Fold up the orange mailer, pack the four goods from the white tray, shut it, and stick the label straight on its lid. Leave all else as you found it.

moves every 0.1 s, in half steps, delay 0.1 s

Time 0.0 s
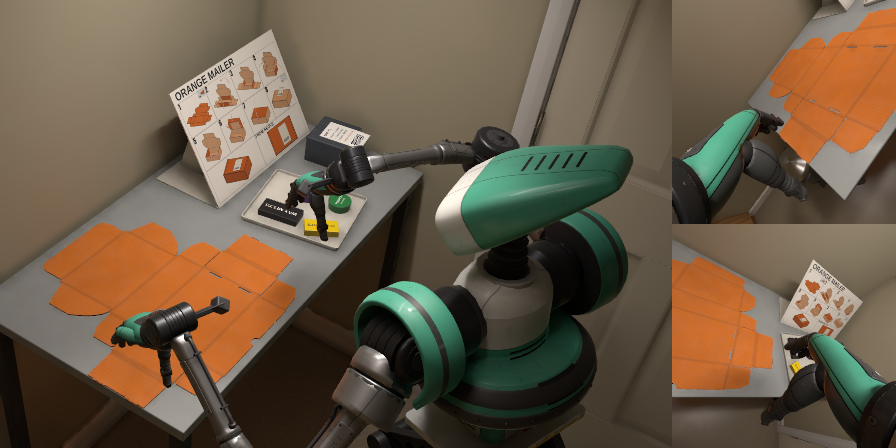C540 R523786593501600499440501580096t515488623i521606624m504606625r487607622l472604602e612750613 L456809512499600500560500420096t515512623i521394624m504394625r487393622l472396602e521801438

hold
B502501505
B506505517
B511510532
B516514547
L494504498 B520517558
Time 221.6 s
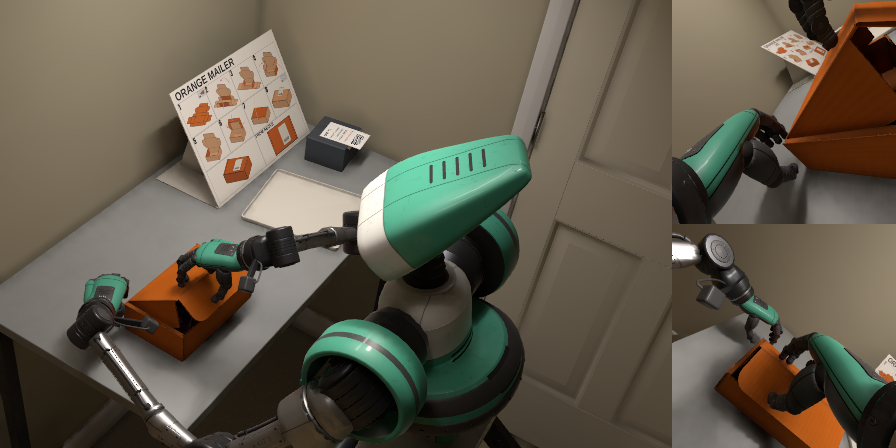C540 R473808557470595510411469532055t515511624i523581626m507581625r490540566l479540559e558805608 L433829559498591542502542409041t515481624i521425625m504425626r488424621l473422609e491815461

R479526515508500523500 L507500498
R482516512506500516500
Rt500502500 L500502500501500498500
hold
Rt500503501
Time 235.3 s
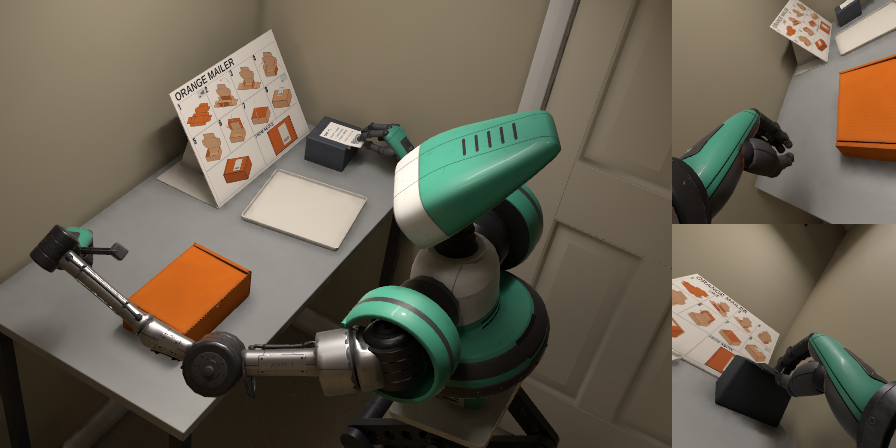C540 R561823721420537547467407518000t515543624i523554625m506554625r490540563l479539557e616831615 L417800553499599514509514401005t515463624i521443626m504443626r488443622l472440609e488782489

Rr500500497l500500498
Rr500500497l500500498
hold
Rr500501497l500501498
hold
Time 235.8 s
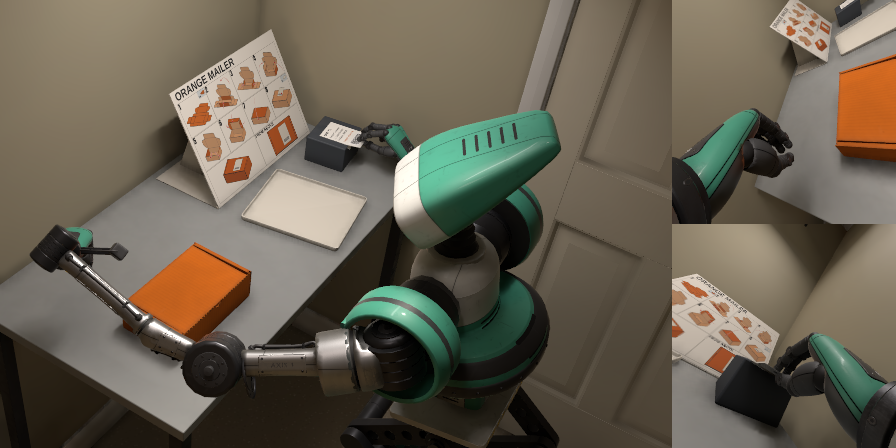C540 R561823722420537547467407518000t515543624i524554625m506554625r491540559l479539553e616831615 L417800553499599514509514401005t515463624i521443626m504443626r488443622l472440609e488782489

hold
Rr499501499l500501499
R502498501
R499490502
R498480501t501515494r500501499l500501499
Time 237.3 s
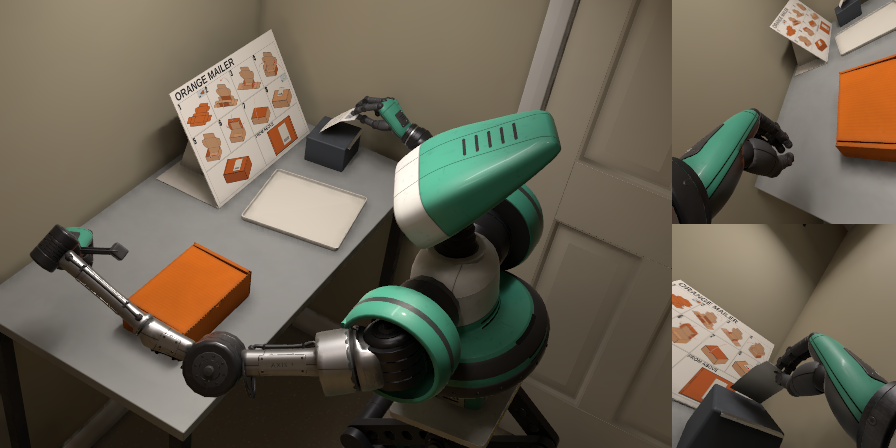C540 R553803726420538547467407519000t515543624i524553625m506553625r490542556l478542551e616827622 L417800553499599514509514401005t515463624i521443626m504443626r488443622l472440609e488782489

R488444507
R490446506
R495466503
hold
R501498498
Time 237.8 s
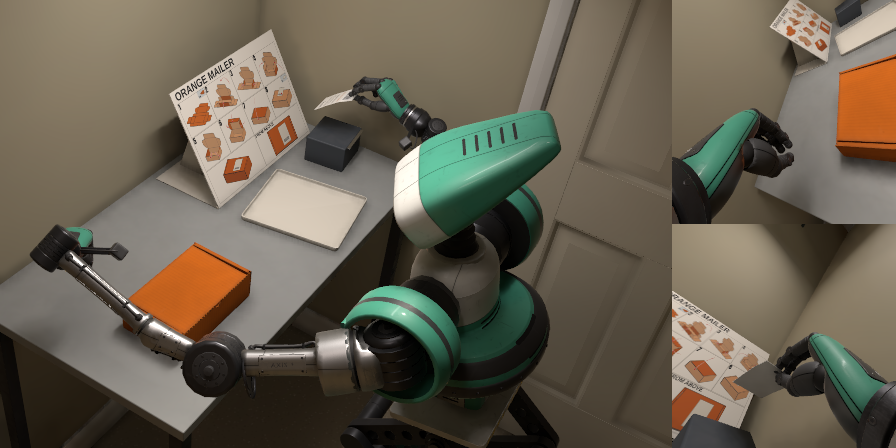C540 R551793727420538547467407519000t515543624i524553625m506553625r490542556l478542551e617824626 L417800553499599514509514401005t515463624i521443626m504443626r488443622l472440609e488782489

hold
R498500493
R480498459499502498500e519516476
R462498421495502495500i497492496r500501500
R454498402496502493500
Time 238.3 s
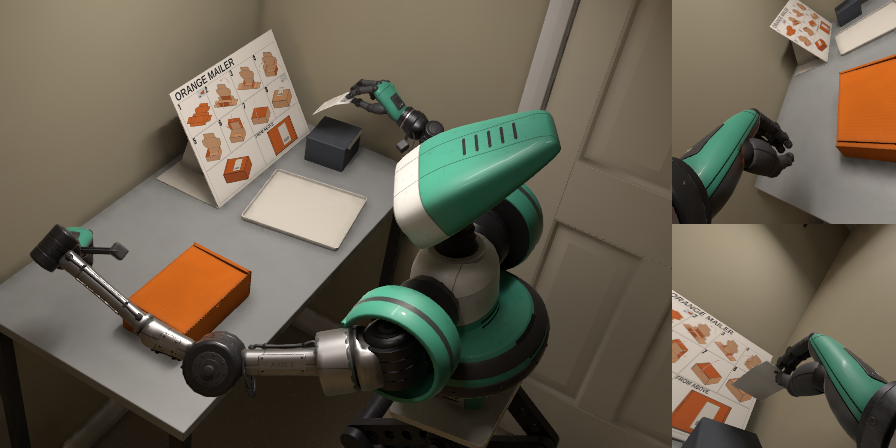C540 R547793718421540547465408521000t515543624i524553625m506553625r490542556l478542551e621827621 L417800553499599514509514401005t515463624i521443626m504443626r488443622l472440609e488782489

R452496402496502493500
R452498404494502492500
R452498404494500492500e497522451 L500500500
R452496402495500495500e470526442
R452496404496502493500e461526439
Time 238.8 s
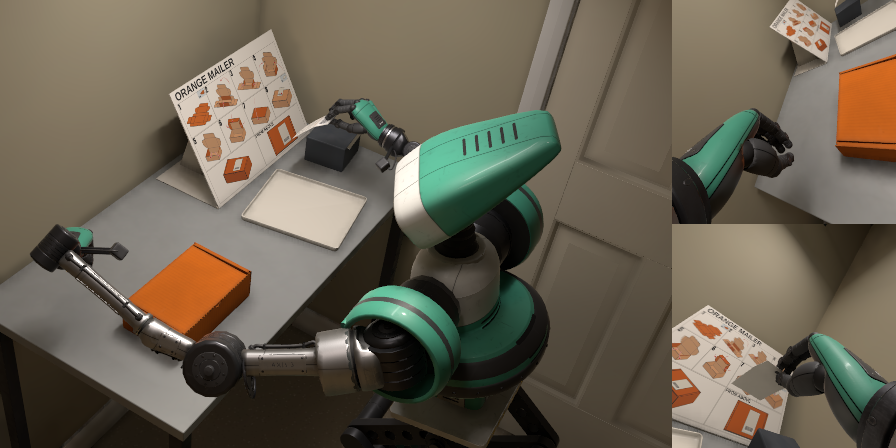C540 R534793692425548547460412525000t514543624i523553625m506553625r490543556l478542551e623834607 L417800553499599514509514401005t515463624i521443626m504443626r488443622l472440609e488782489

R452498404496502493500e475518447
R454498404496502493500e491512458
R454500404497502495500e496508462
R454502404497502495500e494508461
R453502406e492506462
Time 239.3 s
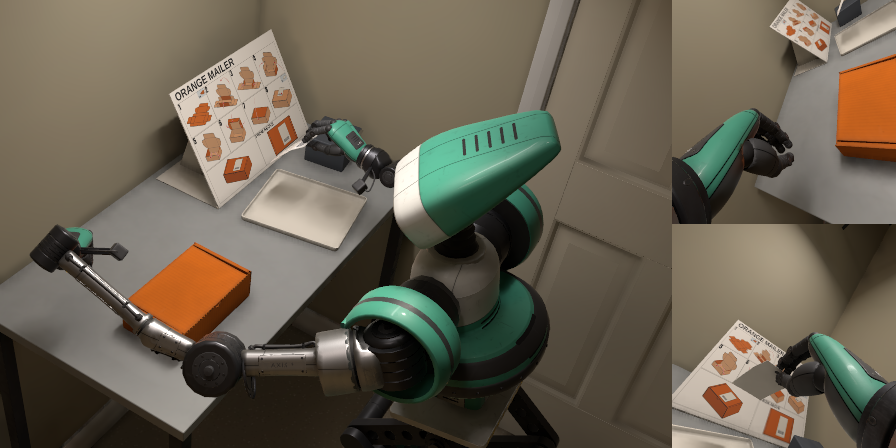C540 R521793665430553547455415529000t514543624i523553625m506553625r490543556l478542551e618837594 L417800553499599514509514401005t515463624i521443626m504443626r488443622l472440609e488782489

R453502406499502498500e489504464
R448504409e485504465
R448506411500502500500e482502468
R453508408500502500500e489502466
R458508403500502500500e494500463
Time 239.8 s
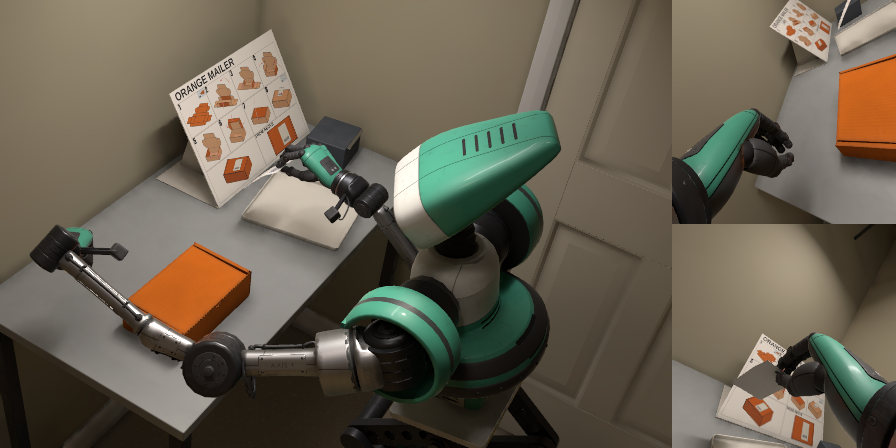C540 R507795639431554548455416531000t514543624i523553625m506553625r490543556l478542551e614838583 L417800553499599514509514401005t515463624i521443626m504443626r488443622l472440609e488782489

R460508404501502502500e495498465
R458510405503502503500e491498473
R455512407503502503500i499492497m500491495e486500482
R453512408505502505500e483500495 L504500501
R453512408505502505500e476500510 L523504498
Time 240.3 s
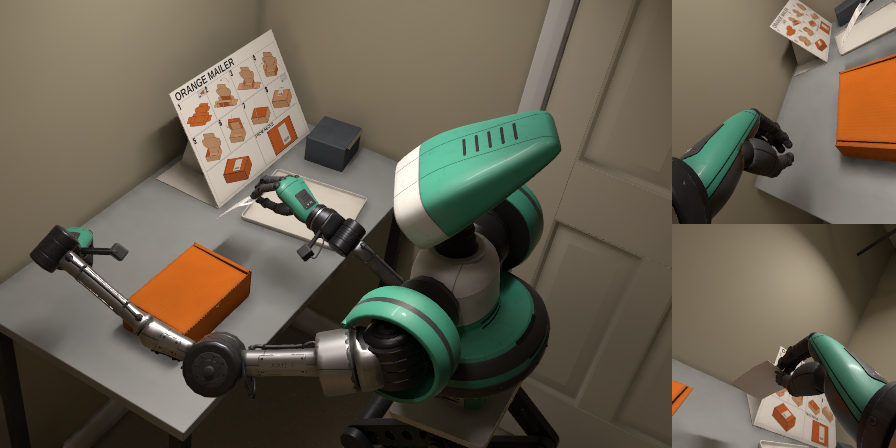C540 R495798613431551551459414530000t515543624i523554625m507553625r490543556l478542551e611838576 L417800553499599514509514401005t515463624i521443626m504443626r488443622l472440609e488782488

R453512406505502505500e466498524 L544510498
R454512404505500505500e455496535 L553512496
R453514406503500505500e444492538 L555512496
R453514406503502505500e432486535 L554514498
R453514406505502505500e424480529 L554514498
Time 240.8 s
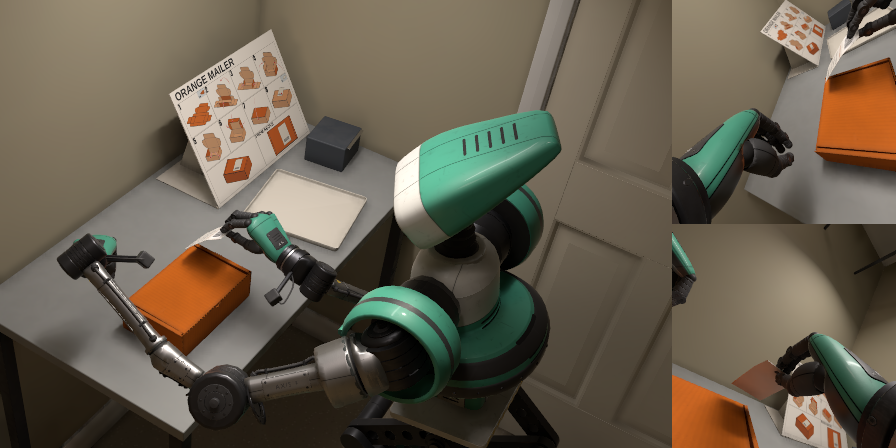C540 R482801587429545555464411527000t515543624i523553625m507553625r490543556l478542551e597836585 L431803553498599514508514401005t515463624i521443626m504443626r488443622l472440609e492793478

R453514406503502505500e418474519 L554512498
R457512414503500505500e419470507 L552512498498498499500
R475506447e452478501 L532508498
R492502483e484492500 L511502499
L502498501
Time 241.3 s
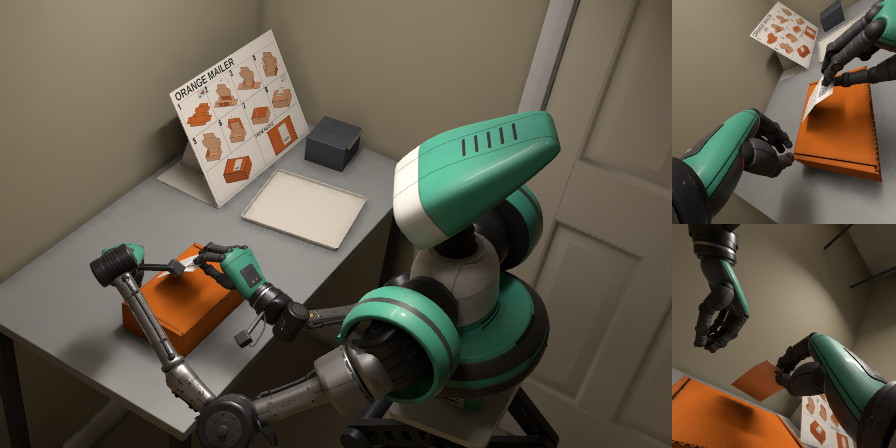C540 R473803570428540557468408525000t515543624i523553625m507553625r490543556l478542551e582830587 L441806552498599514509514401005t515463624i521443626m504443626r488443622l472440609e496799471

hold
hold
hold
hold
L499498498
hold
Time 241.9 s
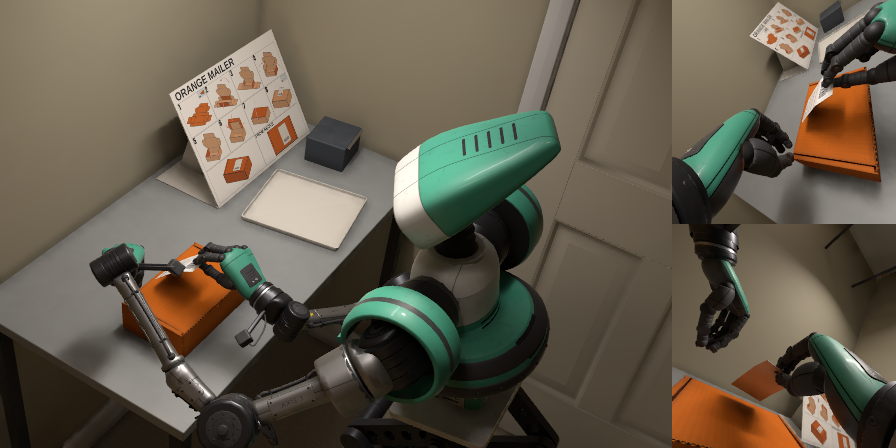C540 R473804571428541556468409525000t515543624i523553625m507553625r490543556l478542551e582830587 L441806552499599513509514401005t515463624i521443626m504443626r488443622l472440609e496798471

hold
hold
R504514499t500507498i499496499m499495498e497498512
R506530500t499500500i500499500m500499500e495496526
R508532500501502498500t500499500i500501500m500501500e497496524
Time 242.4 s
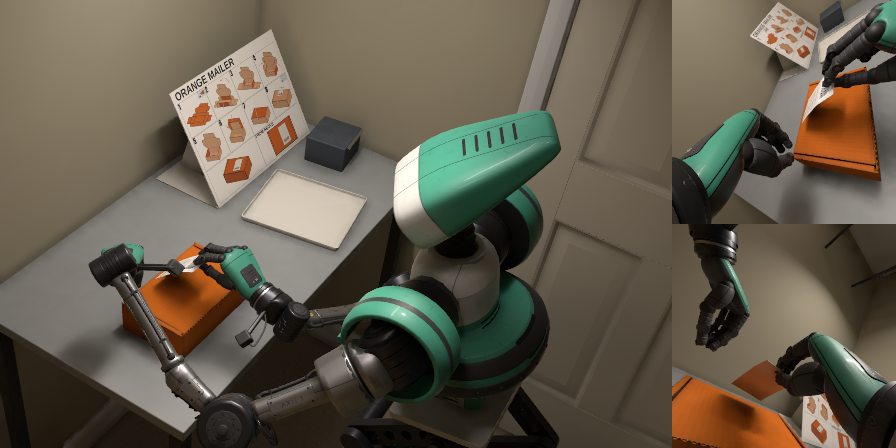C540 R474806570428541556468409525000t515542624i523554625m507553625r490543556l478542551e581830590 L441806552499599513509514401005t515463624i521443626m504443626r488443622l472440609e496798471

R509526498499502498500t500499500i500502500m500502500e498496516
R507522496t500498500i500503500m500503500e499498512
R507520496499500498500t500497500i500503500m500503500e499498510
R507520498497500497500t500489500i500509500m500508500r500498503l500499503
R505518497497500497500t501486499m500508500r500497504
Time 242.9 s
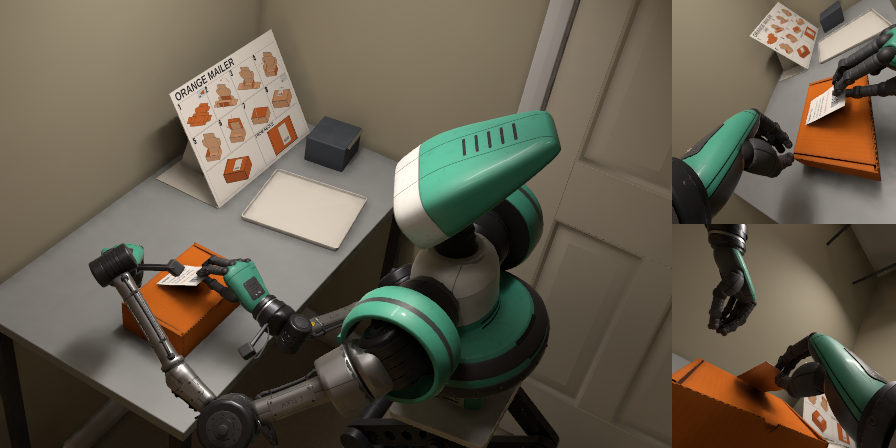C540 R476813570429542556467409526003t515539624i523557625m507557625r490543556l478542551e581829593 L441806552499599513509514401005t515463624i521443626m504443626r488443622l472440609e496798471

Rt501486499r500498506l501498506
R502502499t500490499m499503500l500499503
hold
Rt500498500r500500502l500500502
Rt500500501r500500502
